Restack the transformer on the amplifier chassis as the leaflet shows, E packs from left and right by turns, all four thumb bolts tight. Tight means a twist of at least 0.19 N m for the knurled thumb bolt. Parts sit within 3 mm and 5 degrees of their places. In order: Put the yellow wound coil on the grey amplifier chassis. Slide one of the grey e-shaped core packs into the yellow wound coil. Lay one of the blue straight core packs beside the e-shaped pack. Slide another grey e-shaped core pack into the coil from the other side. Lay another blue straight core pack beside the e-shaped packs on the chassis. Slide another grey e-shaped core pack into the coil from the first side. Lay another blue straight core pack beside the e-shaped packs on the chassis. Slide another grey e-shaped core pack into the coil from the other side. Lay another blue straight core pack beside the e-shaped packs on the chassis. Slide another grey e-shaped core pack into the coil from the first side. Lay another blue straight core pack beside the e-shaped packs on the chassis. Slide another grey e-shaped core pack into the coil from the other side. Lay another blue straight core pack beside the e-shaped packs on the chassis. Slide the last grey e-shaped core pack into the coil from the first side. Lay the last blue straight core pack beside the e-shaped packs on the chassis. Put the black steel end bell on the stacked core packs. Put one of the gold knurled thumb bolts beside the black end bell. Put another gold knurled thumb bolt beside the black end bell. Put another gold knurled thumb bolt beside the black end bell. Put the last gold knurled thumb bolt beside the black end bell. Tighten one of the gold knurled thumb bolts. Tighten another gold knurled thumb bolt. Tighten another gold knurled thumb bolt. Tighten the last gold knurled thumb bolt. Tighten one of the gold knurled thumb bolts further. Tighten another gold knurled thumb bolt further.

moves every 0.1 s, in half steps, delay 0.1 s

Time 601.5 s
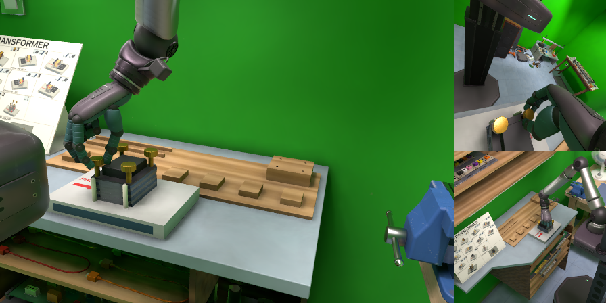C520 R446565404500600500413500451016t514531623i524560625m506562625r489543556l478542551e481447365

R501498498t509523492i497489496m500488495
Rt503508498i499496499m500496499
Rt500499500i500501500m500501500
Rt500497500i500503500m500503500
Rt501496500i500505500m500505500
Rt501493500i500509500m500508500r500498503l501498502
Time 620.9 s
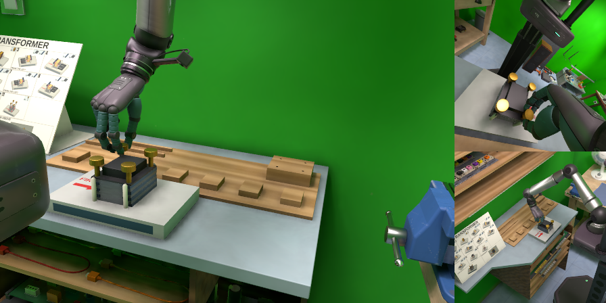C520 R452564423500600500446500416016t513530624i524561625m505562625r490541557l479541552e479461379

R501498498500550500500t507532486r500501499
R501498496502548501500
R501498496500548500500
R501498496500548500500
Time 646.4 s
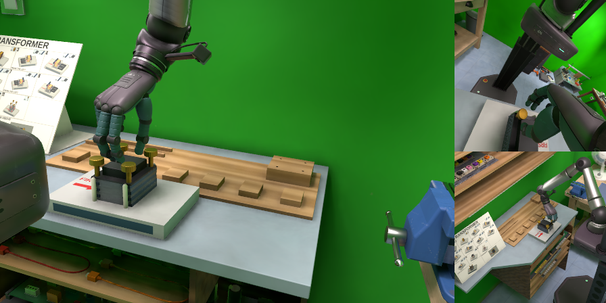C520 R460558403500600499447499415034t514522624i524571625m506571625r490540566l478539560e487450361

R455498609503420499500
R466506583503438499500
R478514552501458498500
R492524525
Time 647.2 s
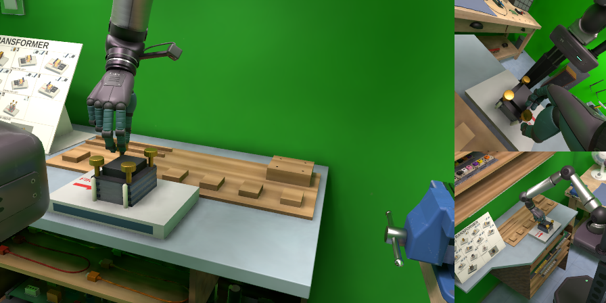C520 R452563423501600500494500400034t514522624i524571625m506571625r490540566l478539560e475462382

hold
hold
hold
Rt501511500i499489500m500488500
hold
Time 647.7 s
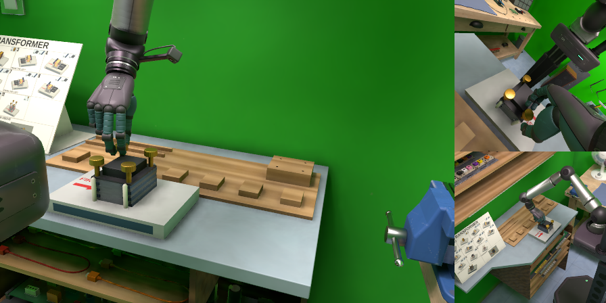C520 R452564423501600500493500400034t514522624i524571625m506571625r490540566l478539560e475463383

Rt500511500i500489500m500488499
Rt500499500i500501500m500498499
R501500498t501512496i499496498m500493496r500500499l501500499
Rt503524491i498490496m500488494r500500497l501500497
Rt504533486i498484494m499483492
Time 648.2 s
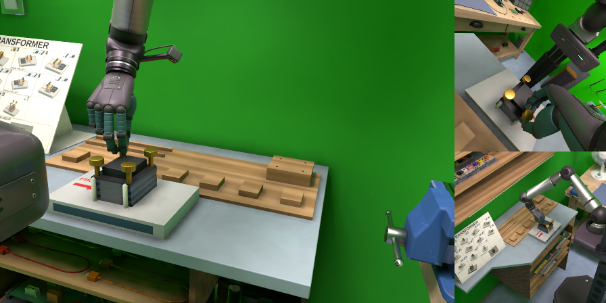C520 R452564423501600500493500400019t515529625i524563625m506563626r490540566l479539559e475463383

Rr500500497
R501498496500504500500m499482492r500500497l501500498
R501498496499512502500l501500498
R501498496499524502500r500500497l500500498
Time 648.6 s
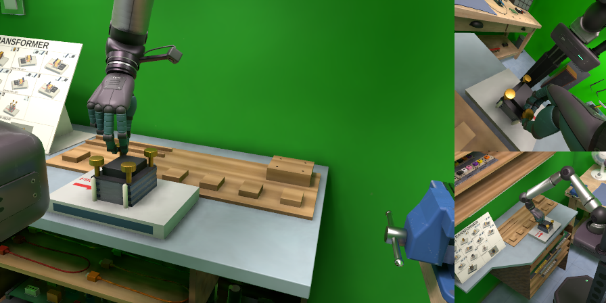C520 R452564423501600500493500400016t515531624i525561625m505562625r490540562l479539556e475463383

R501498496499536502500r500500497l500500498
R501498496500544500500
R501498496500548500500r500501497l500501498
R499498497502544501500
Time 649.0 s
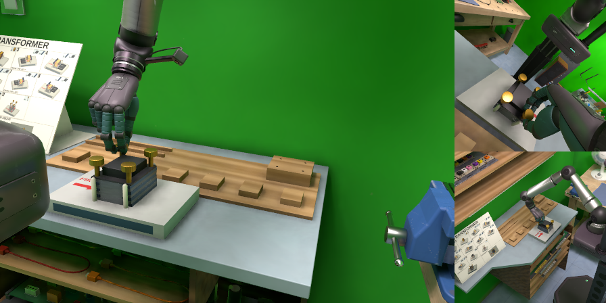C520 R452564423500600500474500403016t512531624i525560624m506563626r490540559l479539554e478464381

R499498497502532501500t510532486i496487495m499481491l500501498
R499498497502524501500
R499498497500518500500t512532486r499501499l500501499
R498498499500518500500
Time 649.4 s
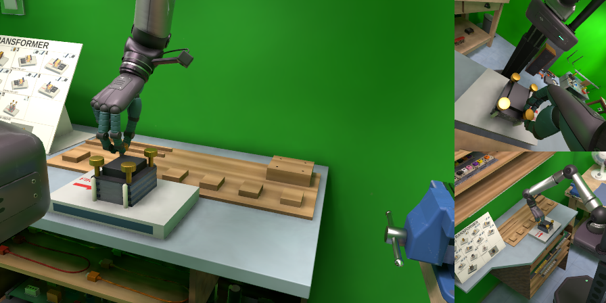C520 R452564423500600500454500411015t509531624i524560624m505563626r490541557l478541552e481463379

R498498499500516500500t513532486r500502499
R498498499500516500500
R499498497502516501500
R499498497502518501500t514532486
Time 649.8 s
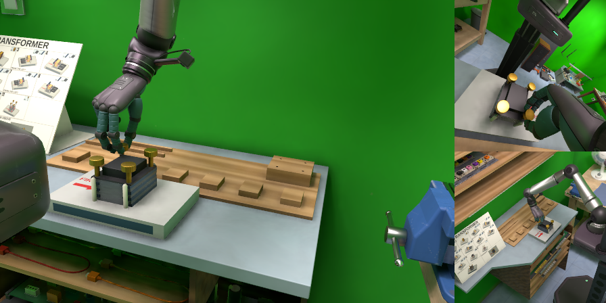C520 R452564423500600500446500416015t510531624i524560624m505563626r490543556l478541551e482463378

R498498499502518501500
R498498499500518500500
R498498499500518500500t515532485
R498498499500518500500
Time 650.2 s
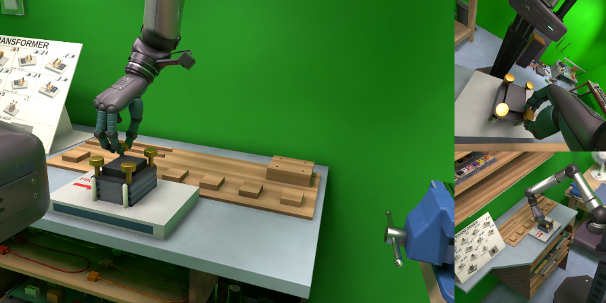C520 R452564423500600500437500422015t511531624i524560624m505563626r490543556l478541551e483463376

R498498499500518500500
R498498499500518500500
R499498497500496500500
hold
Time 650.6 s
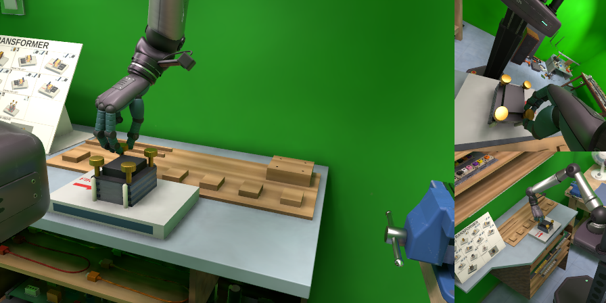C520 R452564423500600500430500429015t514531624i524560624m505563626r490543556l478541551e484462375

hold
hold
hold
Rt507521492i498491497m500487494
Rt502505499i500498500m500497499
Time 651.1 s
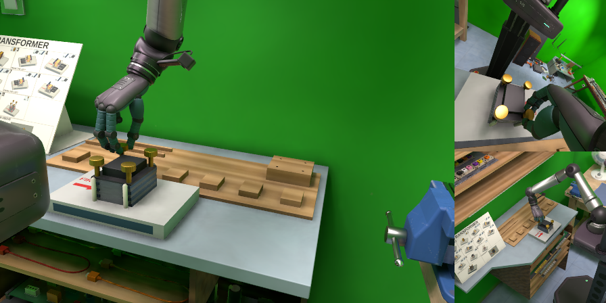C520 R452564423500600500433500425015t515531624i524560625m505563626r490543556l478541551e484462376

Rt500499500i500502500m500501500
Rt500497500i500504500m500504500
Rt500494500i500507500m500507500r500500501l500500501
R501500498t500492500i500510500m501508499r500498504l500500503
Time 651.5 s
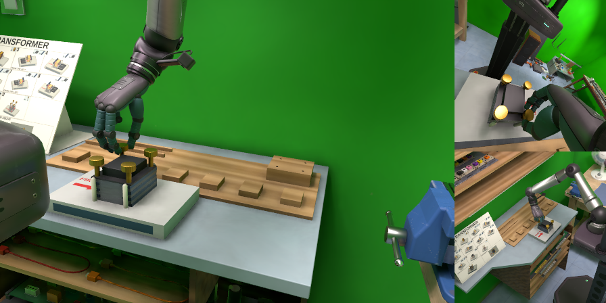C520 R452564423500600500433500426022t515528624i524564625m505566626r490543556l478541551e484462376

Rt500494500i500506500m501505499r500499503l500499503
Rt500498500r500498506l501498505
Rm501500500r500499505l500499503
Rr500500504l500500503
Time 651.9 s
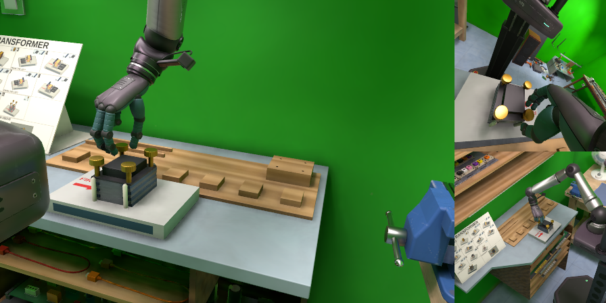C520 R452564423500600500433500426034t515522624i524571625m506572625r490541561l478540555e484462376

Rr500500502l500500502
Rm500499500r500500502
hold
Rr500500502l501500501
R501492498t500491500i500509500m500509500
R501470498500502500500t500486500i500515500m500515500
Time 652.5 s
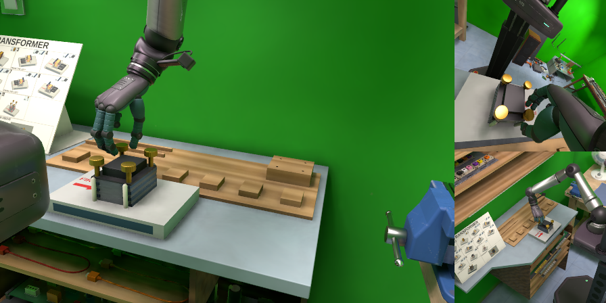C520 R452564423500600500433500426034t515522624i524571625m506571625r490541566l479540558e484462376

R500452494500512500500m500513500l500499501
R500448481500538500500i500507500
R500456468502566501500
R499460460502588501500
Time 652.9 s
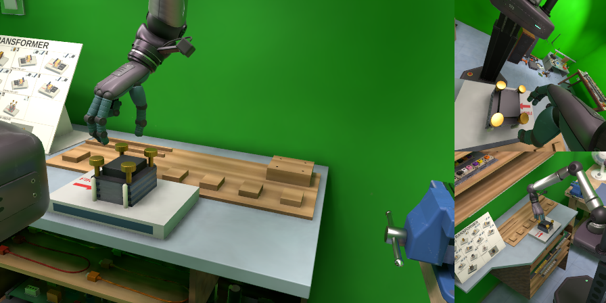C520 R452557421500600500423500436061t515509624i524585625m506585625r490541566l479539560e484458372

R499460458502598501500
R498460455500602500500
R498460455499602502500
R498460455499602502500
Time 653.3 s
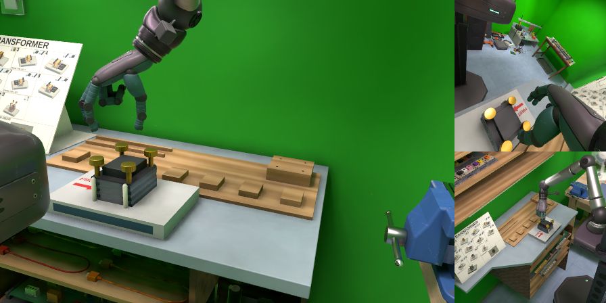C520 R452550414500600500400500490062t515508624i524585625m506585625r490541566l479539560e487445355

R500460456502602501500
R498460455500602500500
R498460455500602500500
R498460457500602500500
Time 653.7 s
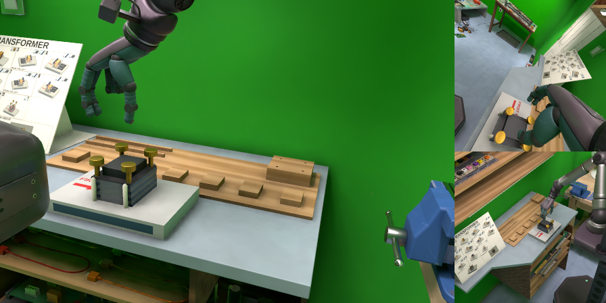C520 R452543406500600500414500552062t515508624i524585625m506585625r490541566l479539560e480430335

R499462458502600501500
R499466460502592501500e379446432
R499474464500578500500e379456451
R498488474498556499500
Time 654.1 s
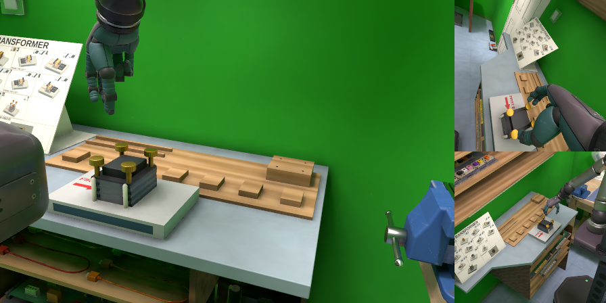C520 R451536399500600501459499591062t515508624i524585625m506585625r490541566l479539560e462419319

R499498483500536500500
R501502492500518500500
hold
hold
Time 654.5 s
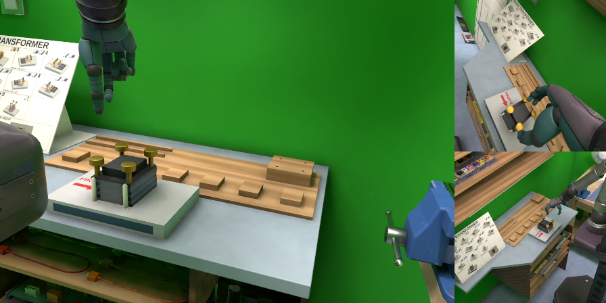C520 R451536396500600500480500598062t515508624i524585625m506585625r490541566l479539560e450415316

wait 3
R500498500
hold
R500498500
hold
hold
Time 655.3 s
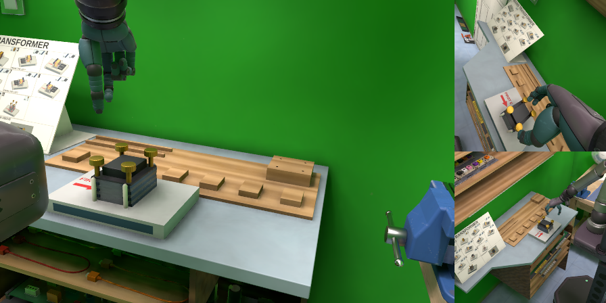C520 R451535397500600500480500598062t515508624i524585625m506585625r490541566l479539560e450415316

hold
hold
hold
hold
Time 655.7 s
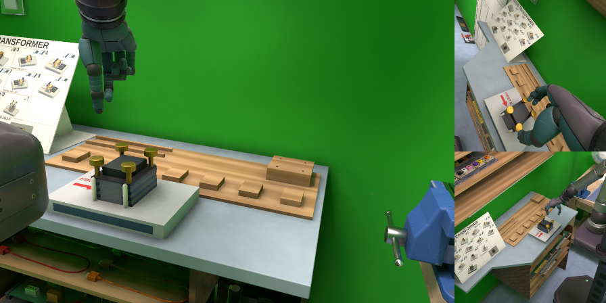C520 R451535397500600500480500598062t515508624i524585625m506585625r490541566l479539560e450415316

hold
hold
hold
hold
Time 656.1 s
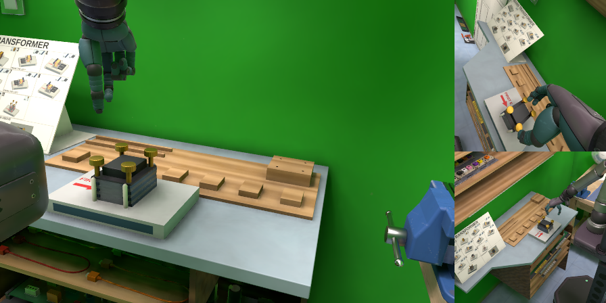C520 R451535397500600500480500598062t515508624i524585625m506585625r490541566l479539560e450415316

done
